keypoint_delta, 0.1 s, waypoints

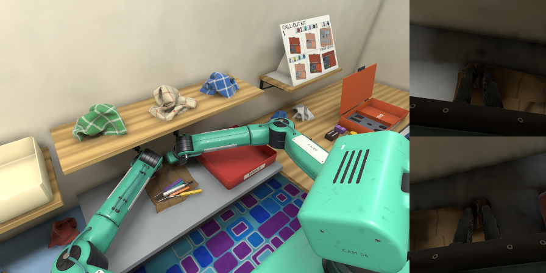R -145 740 773, -31 83 47, 84 0 55, 16. L -265 743 694, -30 83 46, 84 -1 55, 16. Base. Camera 1605, 0 61 79, 100 1 0

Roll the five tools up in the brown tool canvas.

R500500500500500500500500500 L500500500500500500500500500 B500500500
